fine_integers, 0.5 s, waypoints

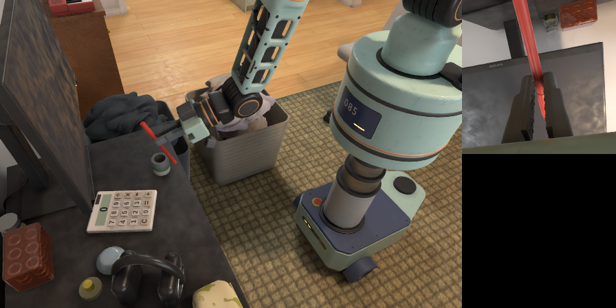R 718 -67 160, 93 -11 -36, 12 99 0, 10. Camera 783 472 670, -31 -61 -73, -90 43 2
71788,-6700,16036,1117,19342,-789,957

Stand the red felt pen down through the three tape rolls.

71197,-12024,16155,1382,15803,-1387,792
